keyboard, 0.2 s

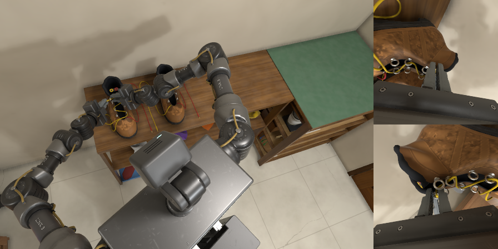R -236 1029 609, -81 54 24, 40 79 -46, 12. L -278 1035 585, 21 45 87, -39 -78 50, 4. Base. Camera 1196, 9 90 43, 99 -10 0

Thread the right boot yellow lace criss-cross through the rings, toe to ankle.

L> a9 r1 s5 k1 j3 x4
